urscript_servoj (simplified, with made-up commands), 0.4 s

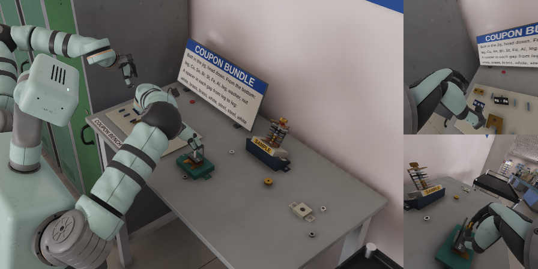R joints 138 17 -111 77 -122 120 -46, 580 1 76, 43 -4 -90, 0 -100 4, 4, tips 15 26 90, 15 49 92, 6 37 57. L joints 147 93 -118 120 -132 85 -90, 567 313 154, 29 -25 -93, -64 -77 1, 35, tips 13 -6 93, 12 -72 95, 5 -37 62. Torso joints 120. Base. Camera -45 -854 937, 48 63 -61, 80 -60 0
right: servoj([2.4140, 0.3024, -1.9429, 1.3426, -2.1332, 2.0958, -0.8088])
right: rq_move(243)
right: set_thumb([0.015, 0.026, 0.090])
right: set_index([0.015, 0.049, 0.092])
right: set_middle([0.006, 0.037, 0.057])
left: servoj([2.5689, 1.6196, -2.0664, 2.0977, -2.3046, 1.4918, -1.5628])
left: rq_move(143)
left: set_thumb([0.013, -0.006, 0.093])
left: set_index([0.012, -0.072, 0.095])
left: set_middle([0.005, -0.037, 0.062])
set_torso([0.120])
set_base([0.000, 0.000, 0.0000])

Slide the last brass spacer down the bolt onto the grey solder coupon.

right: servoj([2.3450, 0.2757, -1.9506, 1.3458, -2.1559, 2.0563, -0.7359])
right: rq_move(255)
right: set_thumb([0.016, 0.029, 0.089])
right: set_index([0.015, 0.046, 0.090])
left: rq_move(144)
left: set_thumb([0.013, -0.007, 0.094])
set_base([0.000, 0.000, -0.0001])
